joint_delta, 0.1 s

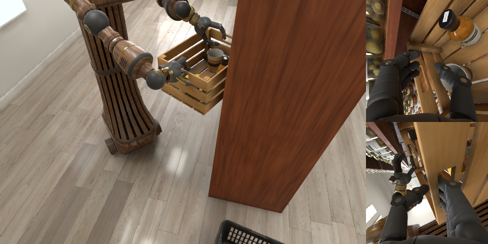R joints 49 -18 23 57 -96 81, 543 168 1044, -47 83 -31, 0 -35 -94, 0, tips 0 -5 142, 23 3 146, 0 9 148, -23 12 149. L joints -20 21 129 -26 -74 74, 459 429 1058, 61 57 -55, -18 -57 -80, 30, tips 0 25 145, 23 -23 147, 0 -23 146, -23 -23 146. Torso joints 927. Camera 1369 -328 1715, -58 35 -74, 51 86 0

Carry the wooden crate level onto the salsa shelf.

R494498516495495511500t500497501i500499499m500498499r500492497 L540507520623499457501t500500500i500500500m500500500r500500500
